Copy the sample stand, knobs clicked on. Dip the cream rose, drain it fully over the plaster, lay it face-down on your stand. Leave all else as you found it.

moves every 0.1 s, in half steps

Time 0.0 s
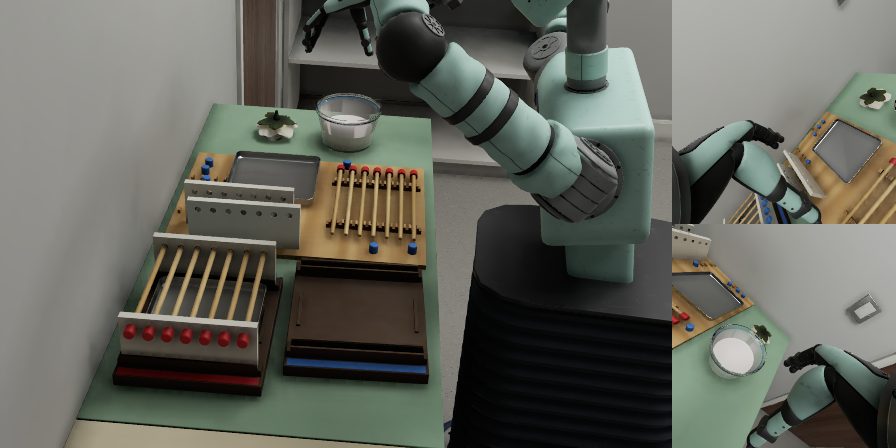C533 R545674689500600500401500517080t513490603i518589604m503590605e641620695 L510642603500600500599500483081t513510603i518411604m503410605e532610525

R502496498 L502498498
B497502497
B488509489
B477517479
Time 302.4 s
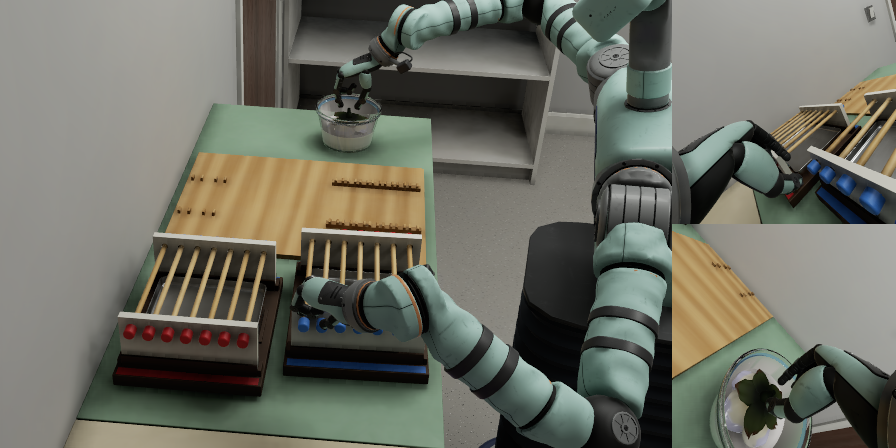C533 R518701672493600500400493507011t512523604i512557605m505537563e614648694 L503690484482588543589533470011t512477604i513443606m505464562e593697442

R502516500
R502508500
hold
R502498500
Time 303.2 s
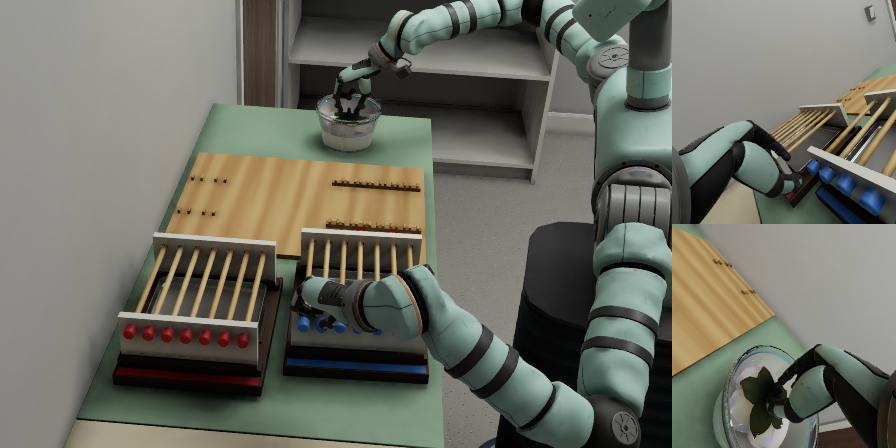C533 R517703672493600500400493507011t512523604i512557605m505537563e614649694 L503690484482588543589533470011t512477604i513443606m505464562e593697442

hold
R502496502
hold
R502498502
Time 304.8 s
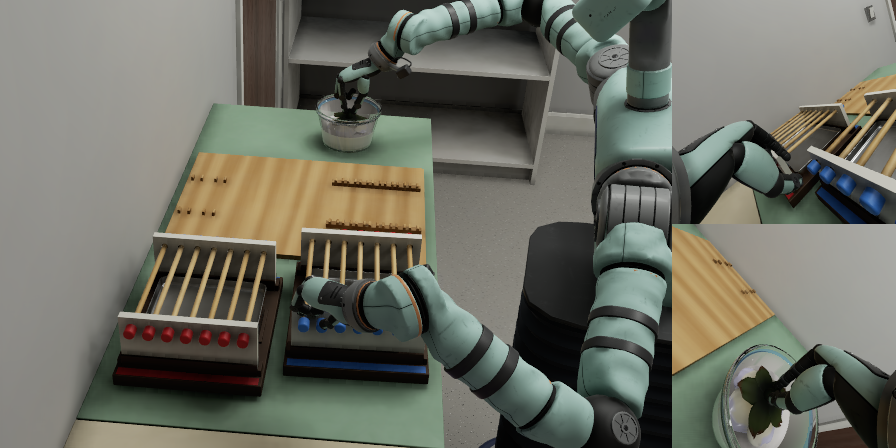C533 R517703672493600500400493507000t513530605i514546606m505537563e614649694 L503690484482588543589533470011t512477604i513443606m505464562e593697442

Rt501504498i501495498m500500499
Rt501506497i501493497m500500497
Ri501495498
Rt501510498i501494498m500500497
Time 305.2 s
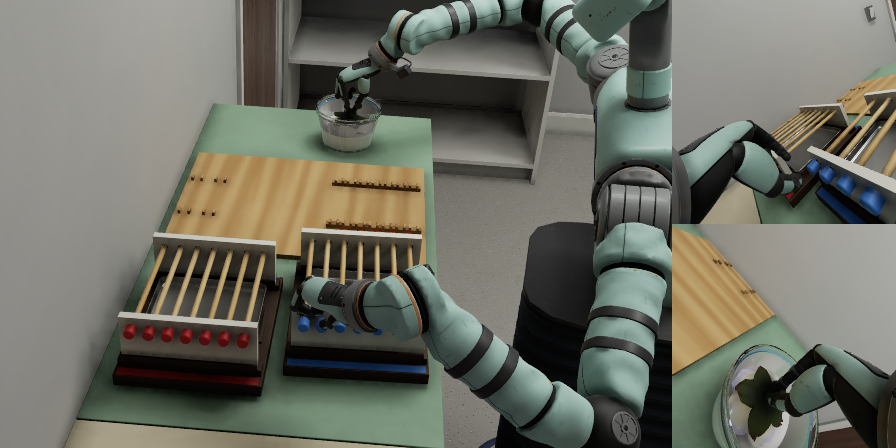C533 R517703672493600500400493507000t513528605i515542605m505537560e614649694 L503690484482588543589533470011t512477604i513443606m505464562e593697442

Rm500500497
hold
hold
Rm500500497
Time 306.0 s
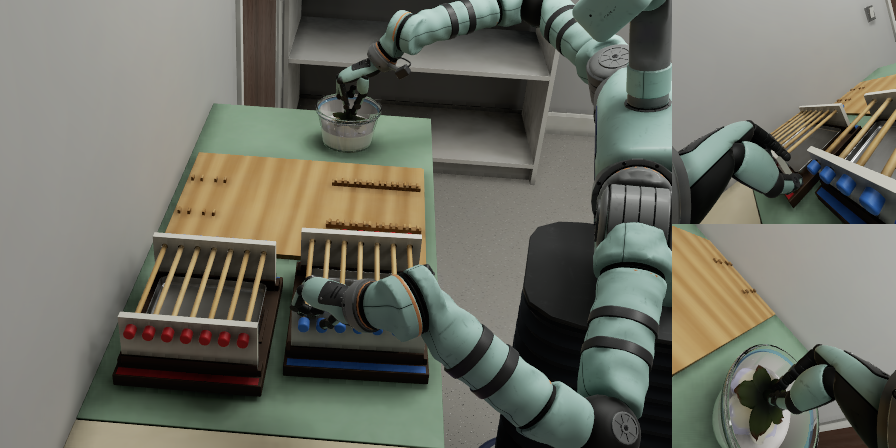C533 R517703672494600500400494507000t512529605i515542605m505537555e613649694 L503690484482588543589533470011t512477604i513443606m505464562e593697442

R499506504499500496500
R499510504499500492500t503510497i500496499
R499510504499500492500
R499510504499500494500
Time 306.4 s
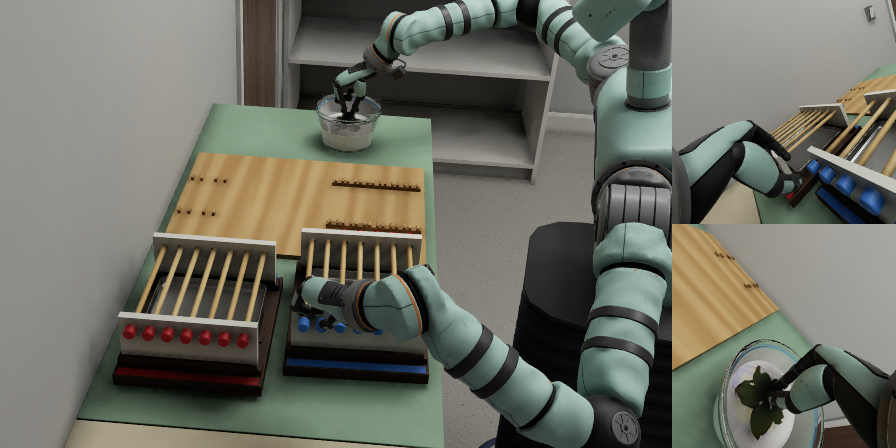C533 R517706673499600499400499507000t513530605i514544606m505537555e611650693 L503690484482588543589533470011t512477604i513443606m505464562e593697442

R498508502499500494500
R500504502
R500502502500500498500
hold
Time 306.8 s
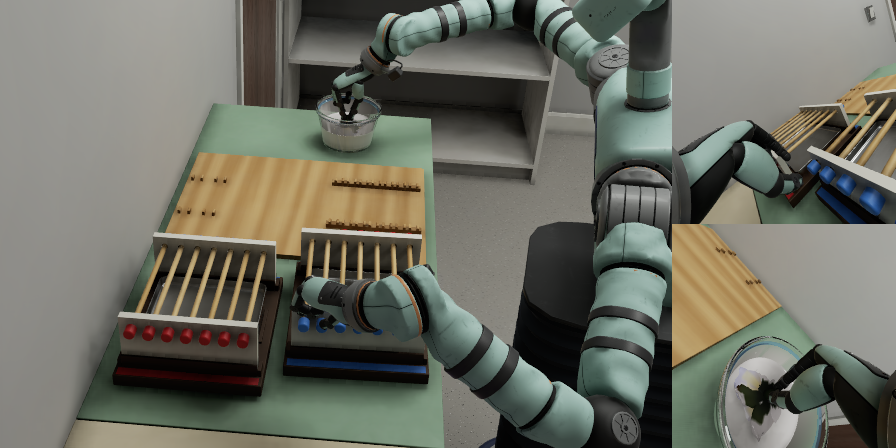C533 R516707674502600499400502507000t513531605i514544606m505537555e610651693 L503690484482588543589533470011t512477604i513443606m505464562e593697442

hold
hold
hold
hold
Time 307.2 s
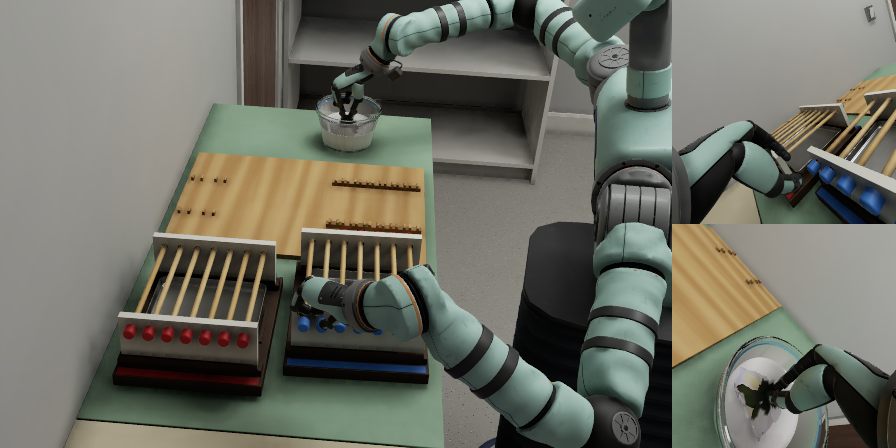C533 R516707674502600499400502507000t513531605i514544606m505537555e609651693 L503690484482588543589533470011t512477604i513443606m505464562e593697442

hold
hold
R502498498
R501498496
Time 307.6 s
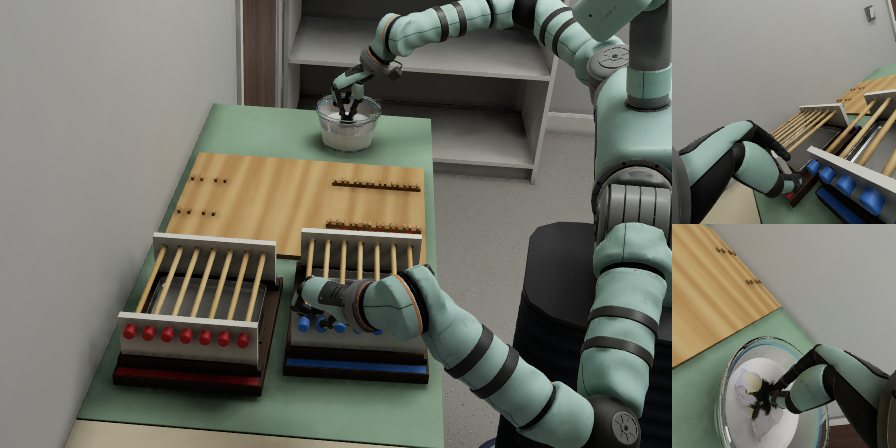C533 R516707673502600499400502507000t513531605i514544606m505537555e609651693 L503690484482588543589533470011t512477604i513443606m505464562e593697442

R501498494
hold
R502496498
hold
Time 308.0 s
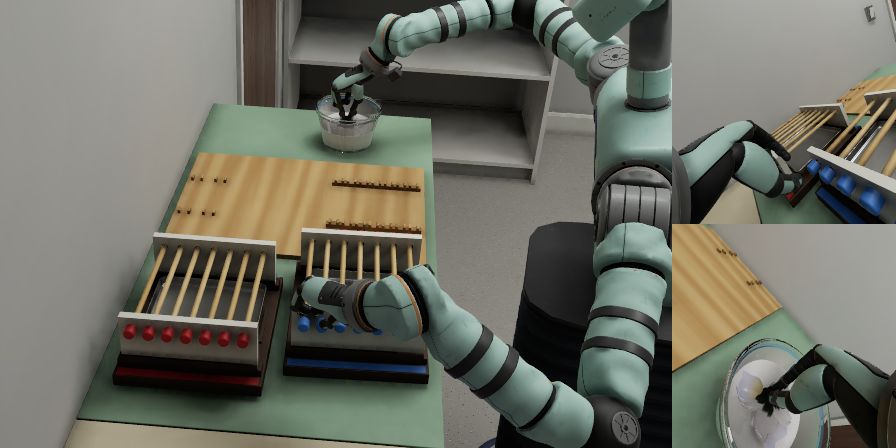C533 R516707673502600499400502507000t513531605i514544606m505537555e609651693 L503690484482588543589533470011t512477604i513443606m505464562e593697442

R502494500
R502492500
R502488500
R502482500
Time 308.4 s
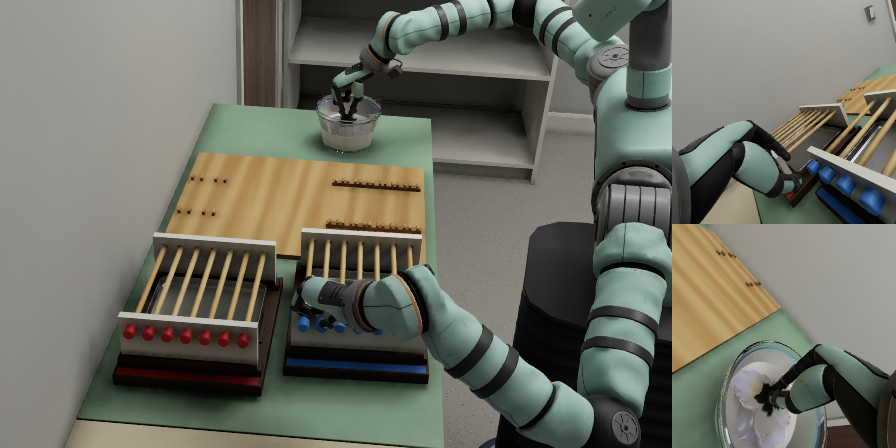C533 R516706673502600499400502507000t513531605i514544606m505537555e609651693 L503690484482588543589533470011t512477604i513443606m505464562e593697442

R502478500
R502478502
R502478502
R502476502
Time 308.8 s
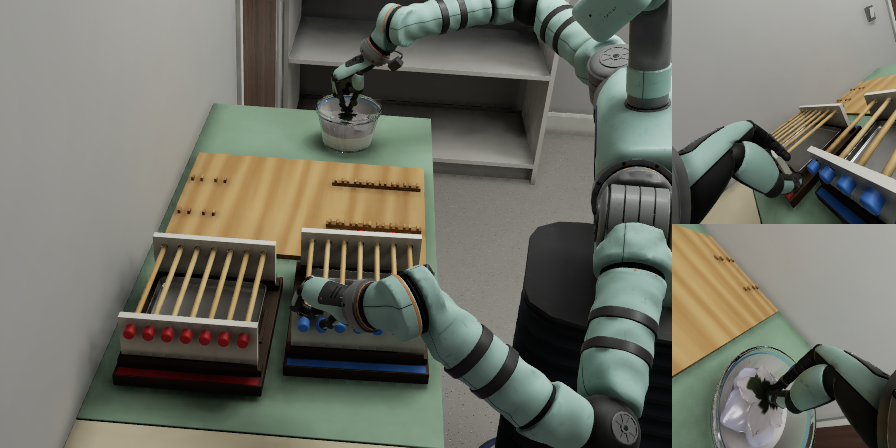C533 R516701673502600499400502507000t514531605i514544606m505537555e610649693 L503690484482588543589533470011t512477604i513443606m505464562e593697442

R503476504t501507498
R503474504t500506498i501495498m500500501
R503472504
R503472504m500500502
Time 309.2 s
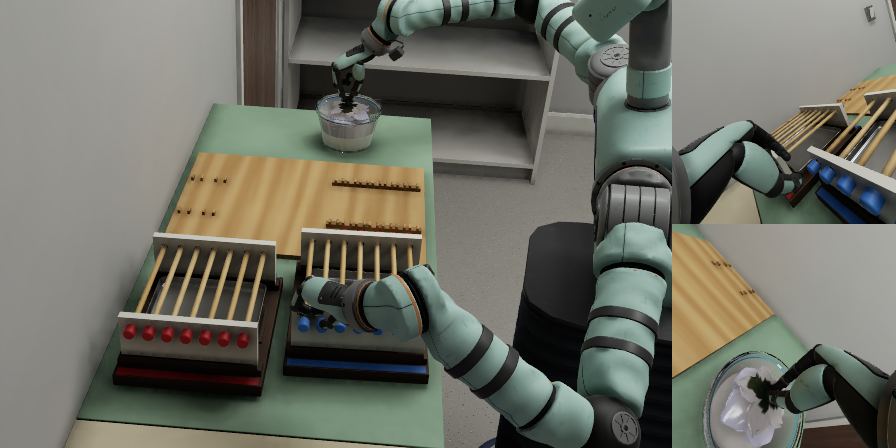C533 R516696674502600499400502507000t513531605i514545606m505537556e610647693 L503690484482588543589533470011t512477604i513443606m505464562e593697442

R502470502
R502470500
R502472500
R502476502
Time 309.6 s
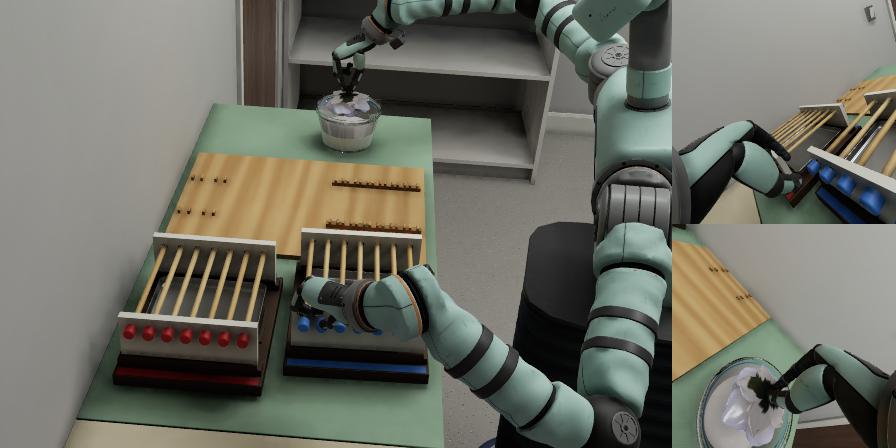C533 R516690674502600499400502507000t513532604i514545606m505537557e610645692 L503690484482588543589533470011t512477604i513443606m505464562e593697442

R502480502
R502484500
hold
hold
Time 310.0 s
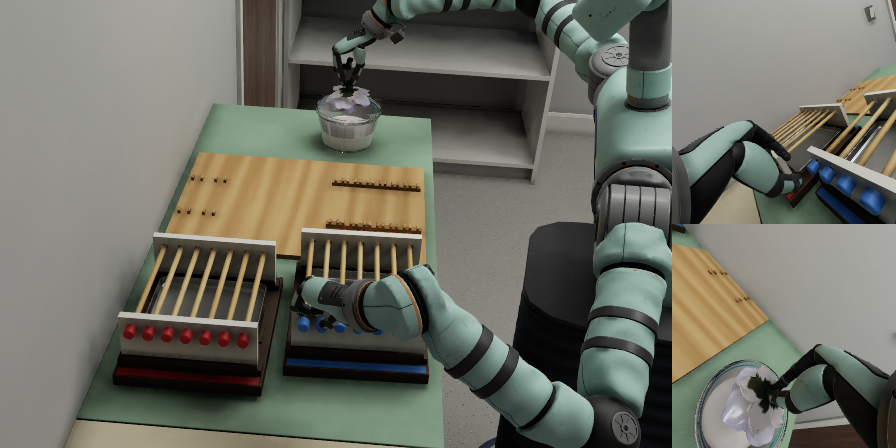C533 R516688674502600499400502507000t513532604i514545606m505537557e610644692 L503690484482588543589533470011t512477604i513443606m505464562e593697442

hold
hold
hold
hold
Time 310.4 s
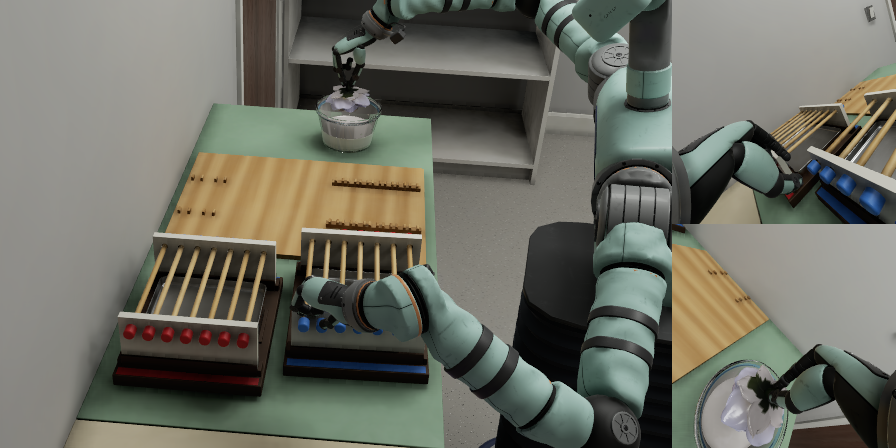C533 R516688674502600499400502507000t513532604i514545606m505537557e610644692 L503690484482588543589533470011t512477604i513443606m505464562e593697442

hold
hold
hold
hold
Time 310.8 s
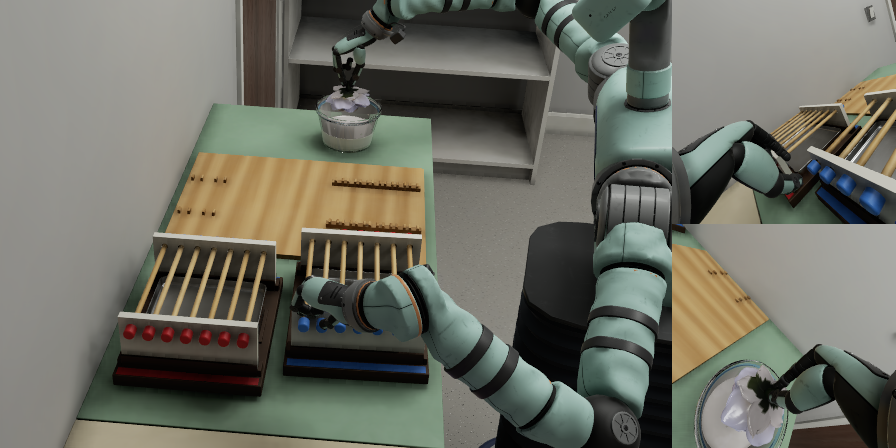C533 R516688674502600499400502507000t513532604i514545606m505537557e610644692 L503690484482588543589533470011t512477604i513443606m505464562e593697442

hold
hold
hold
hold
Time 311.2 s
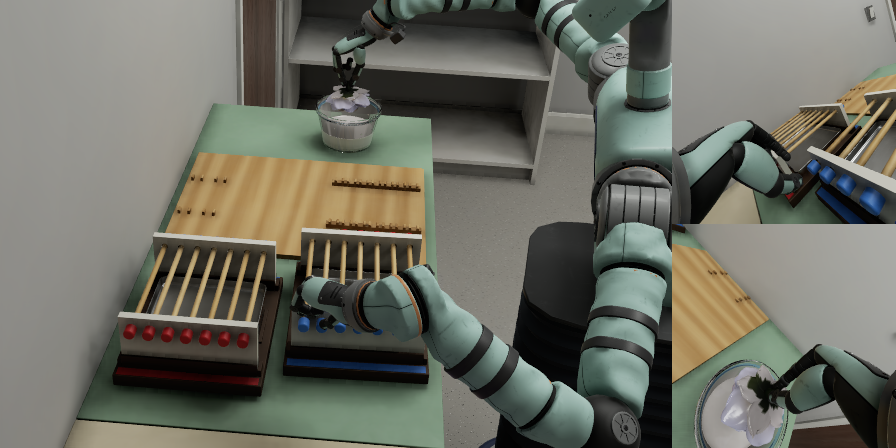C533 R516688674502600499400502507000t513532604i514545606m505537557e610644692 L503690484482588543589533470011t512477604i513443606m505464562e593697442

hold
hold
hold
hold
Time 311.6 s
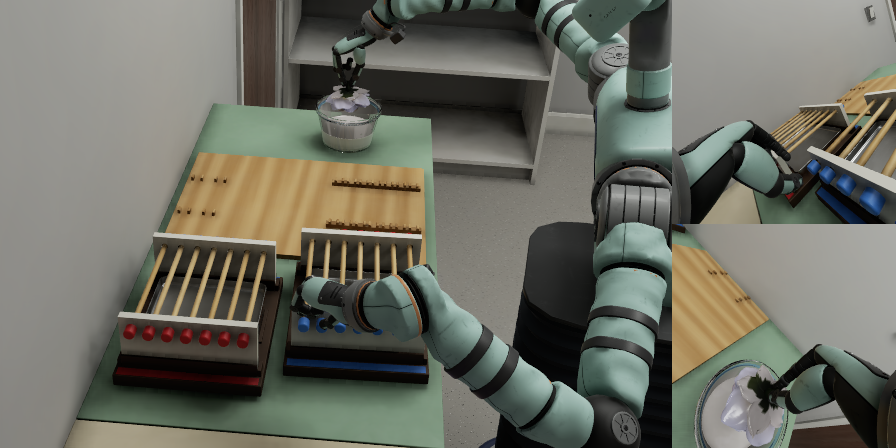C533 R516688674502600499400502507000t513532604i514545606m505537557e610644692 L503690484482588543589533470011t512477604i513443606m505464562e593697442

hold
hold
hold
hold
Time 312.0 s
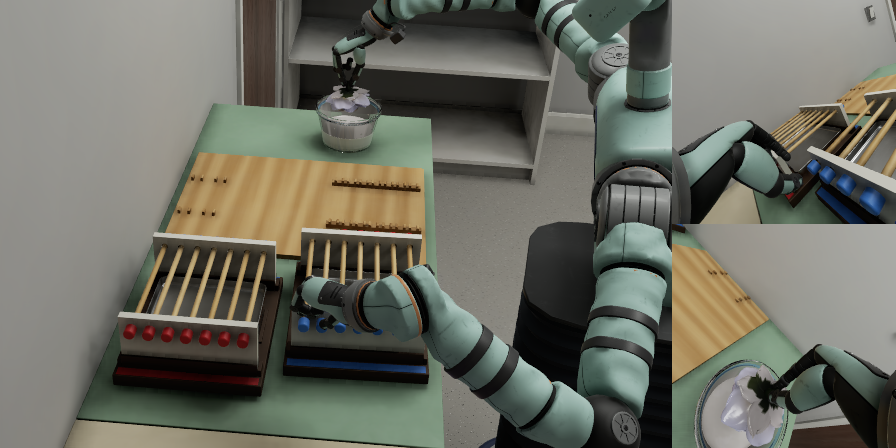C533 R516688674502600499400502507000t513532604i514545606m505537557e610644692 L503690484482588543589533470011t512477604i513443606m505464562e593697442

hold
hold
hold
hold
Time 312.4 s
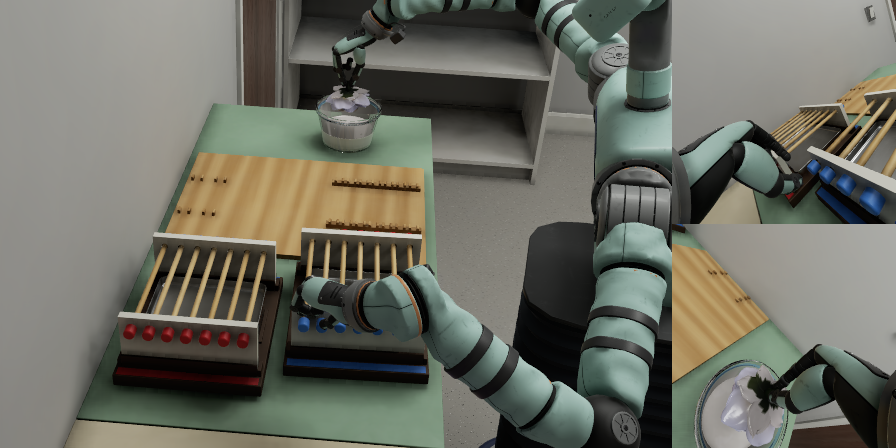C533 R516688674502600499400502507000t513532604i514545606m505537557e610644692 L503690484482588543589533470011t512477604i513443606m505464562e593697442

hold
hold
hold
hold
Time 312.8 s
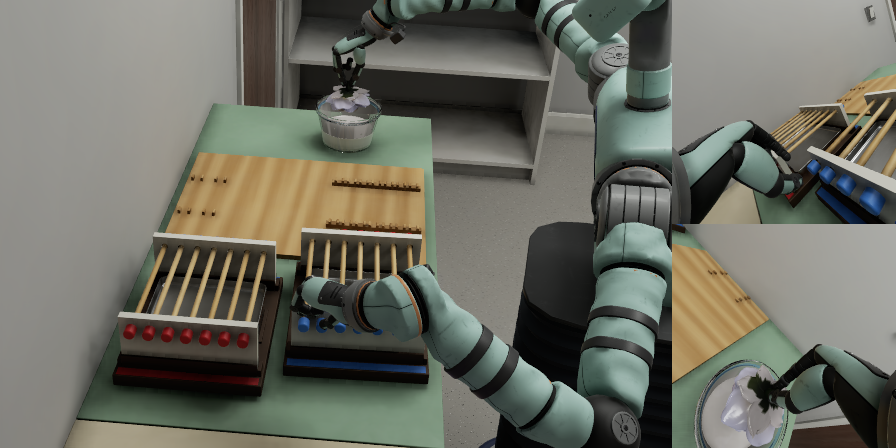C533 R516688674502600499400502507000t513532604i514545606m505537557e610644692 L503690484482588543589533470011t512477604i513443606m505464562e593697442

hold
hold
hold
hold
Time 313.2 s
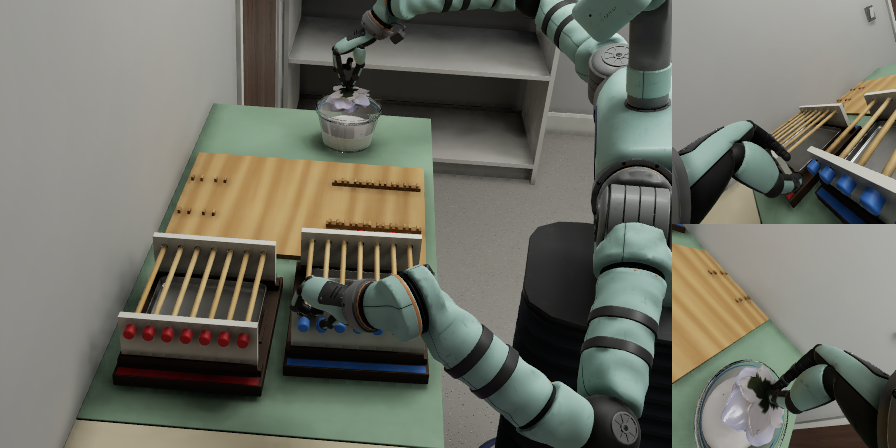C533 R516688674502600499400502507000t513532604i514545606m505537557e610644692 L503690484482588543589533470011t512477604i513443606m505464562e593697442

hold
hold
hold
hold
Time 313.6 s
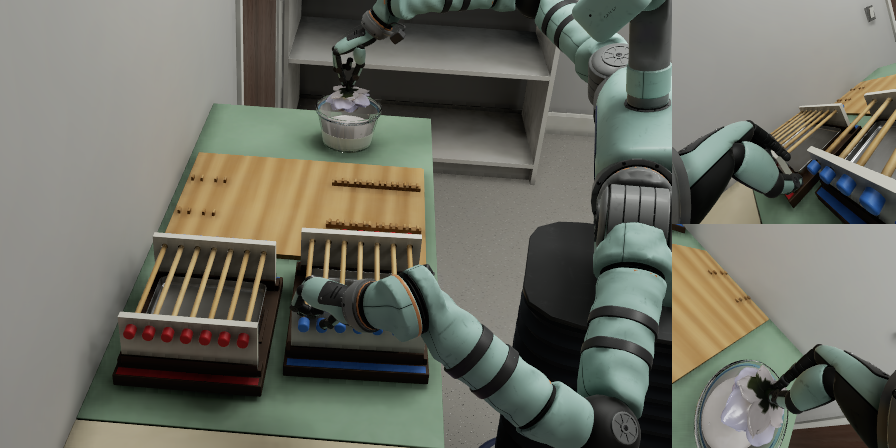C533 R516688674502600499400502507000t513532604i514545606m505537557e610644692 L503690484482588543589533470011t512477604i513443606m505464562e593697442

hold
hold
hold
hold
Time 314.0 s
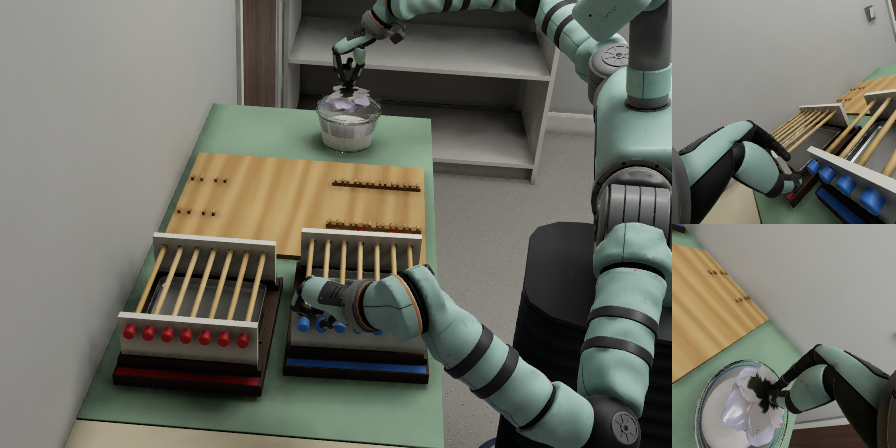C533 R516688674502600499400502507000t513532604i514545606m505537557e610644692 L503690484482588543589533470011t512477604i513443606m505464562e593697442

hold
hold
hold
hold
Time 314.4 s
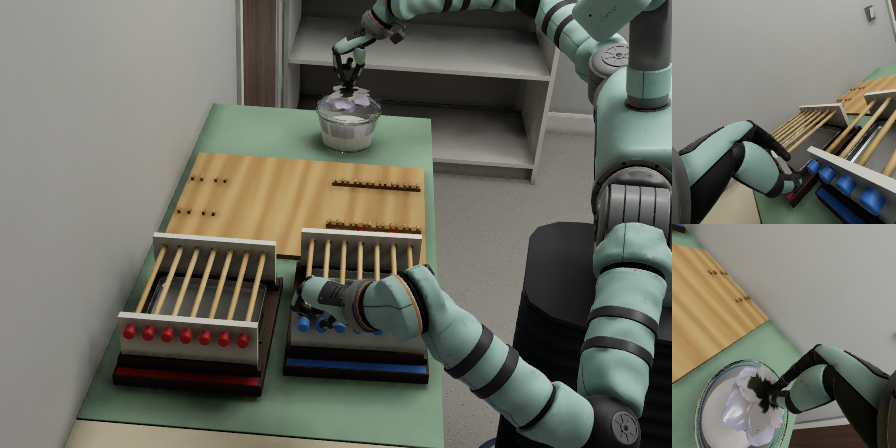C533 R516688674502600499400502507000t513532604i514545606m505537557e610644692 L503690484482588543589533470011t512477604i513443606m505464562e593697442

hold
hold
hold
hold
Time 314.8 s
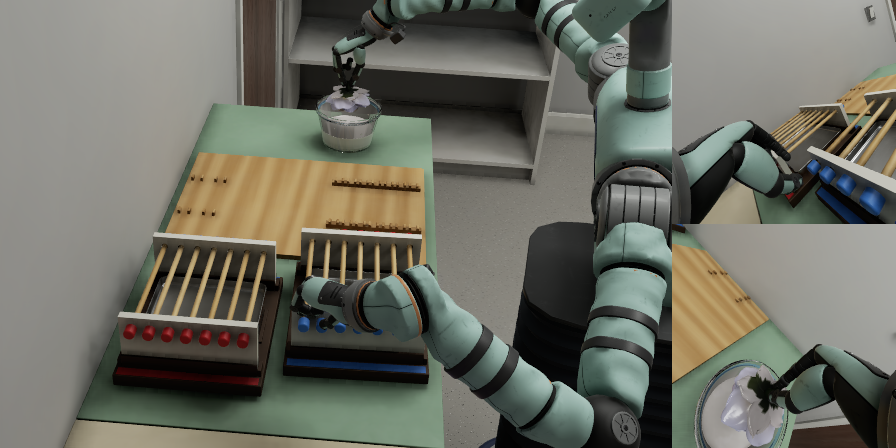C533 R516688674502600499400502507000t513532604i514545606m505537557e610644692 L503690484482588543589533470011t512477604i513443606m505464562e593697442

hold
hold
hold
hold
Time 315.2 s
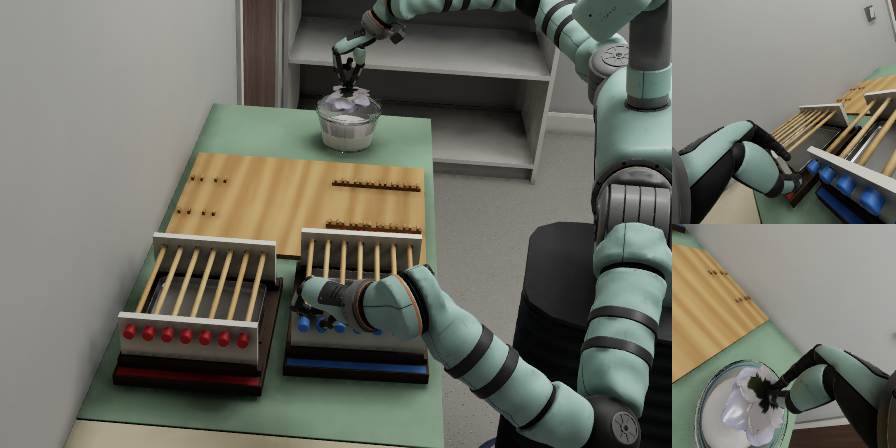C533 R516688674502600499400502507000t513532604i514545606m505537557e610644692 L503690484482588543589533470011t512477604i513443606m505464562e593697442

hold
hold
hold
hold
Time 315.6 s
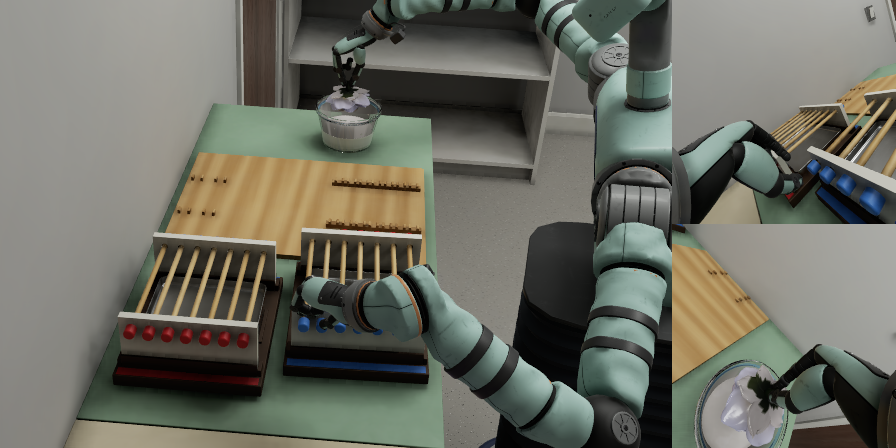C533 R516688674502600499400502507000t513532604i514545606m505537557e610644692 L503690484482588543589533470011t512477604i513443606m505464562e593697442

hold
hold
hold
hold
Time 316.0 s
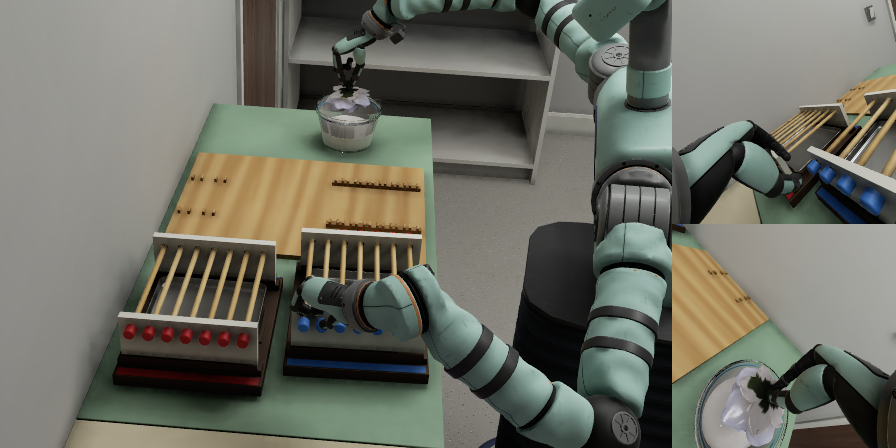C533 R516688674502600499400502507000t513532604i514545606m505537557e610644692 L503690484482588543589533470011t512477604i513443606m505464562e593697442

hold
hold
hold
hold
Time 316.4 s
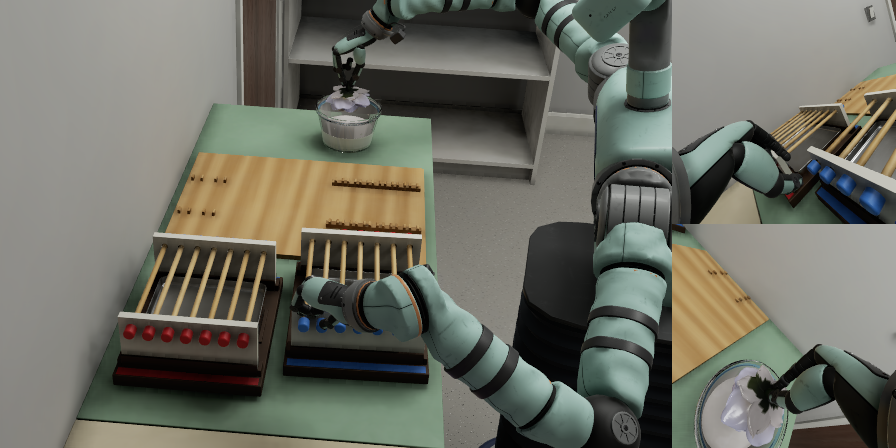C533 R516688674502600499400502507000t513532604i514545606m505537557e610644692 L503690484482588543589533470011t512477604i513443606m505464562e593697442

hold
hold
hold
hold
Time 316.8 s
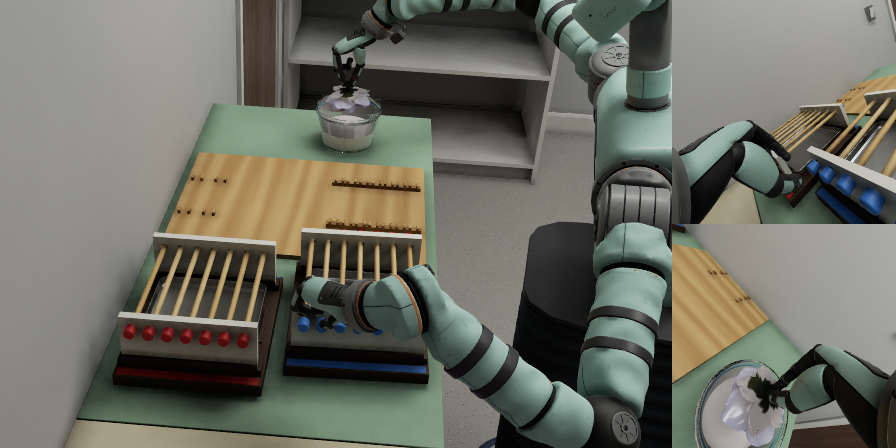C533 R516688674502600499400502507000t513532604i514545606m505537557e610644692 L503690484482588543589533470011t512477604i513443606m505464562e593697442

hold
hold
hold
hold
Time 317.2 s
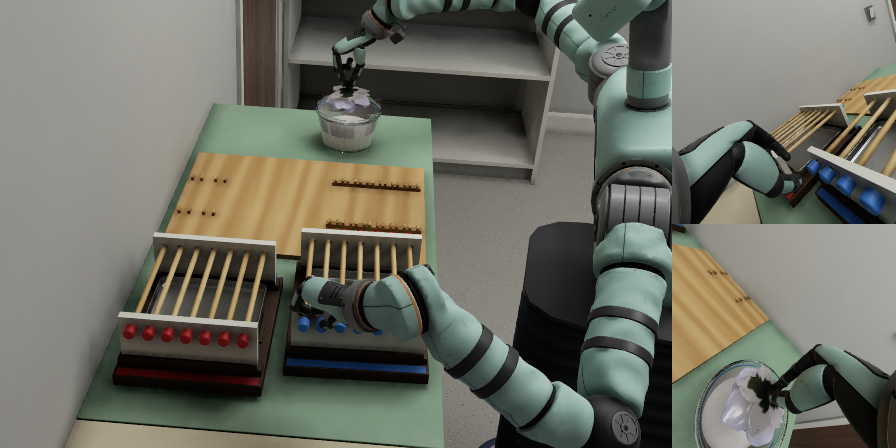C533 R516688674502600499400502507000t513532604i514545606m505537557e610644692 L503690484482588543589533470011t512477604i513443606m505464562e593697442

hold
hold
hold
hold
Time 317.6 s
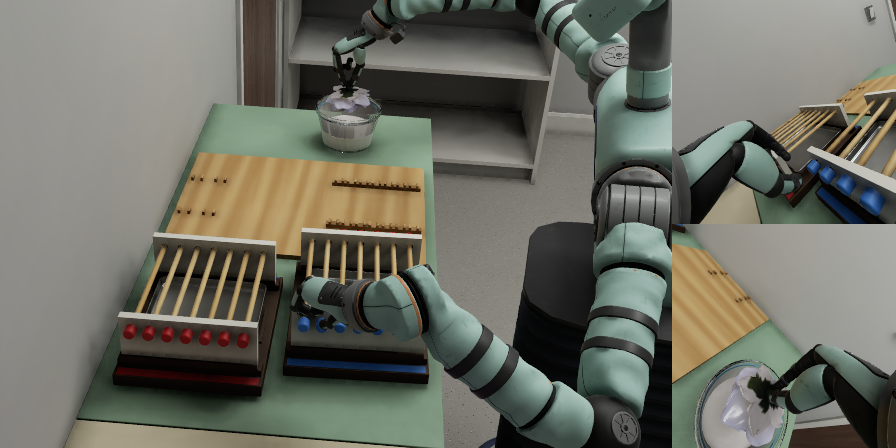C533 R516688674502600499400502507000t513532604i514545606m505537557e610644692 L503690484482588543589533470011t512477604i513443606m505464562e593697442

hold
hold
hold
hold
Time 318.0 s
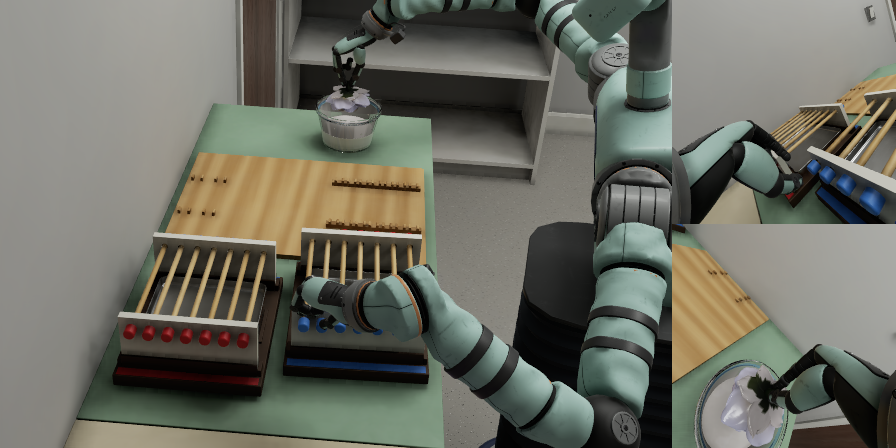C533 R516688674502600499400502507000t513532604i514545606m505537557e610644692 L503690484482588543589533470011t512477604i513443606m505464562e593697442

hold
hold
hold
hold
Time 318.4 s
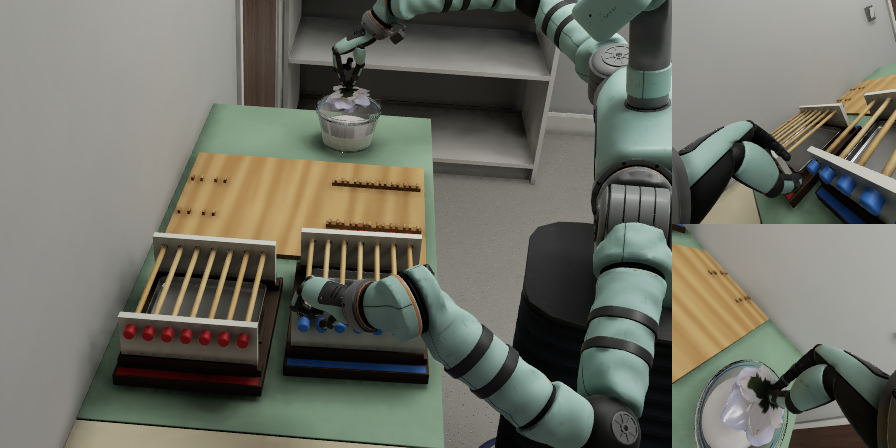C533 R516688674502600499400502507000t513532604i514545606m505537557e610644692 L503690484482588543589533470011t512477604i513443606m505464562e593697442

hold
hold
hold
hold
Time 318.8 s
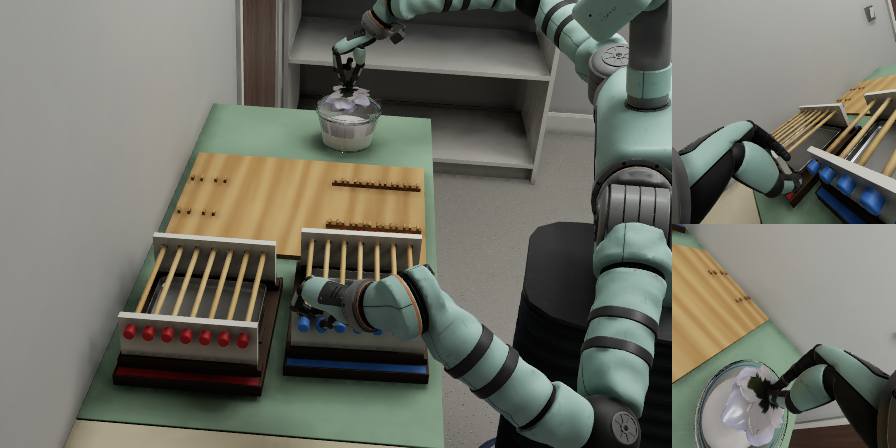C533 R516688674502600499400502507000t513532604i514545606m505537557e610644692 L503690484482588543589533470011t512477604i513443606m505464562e593697442

hold
hold
hold
hold
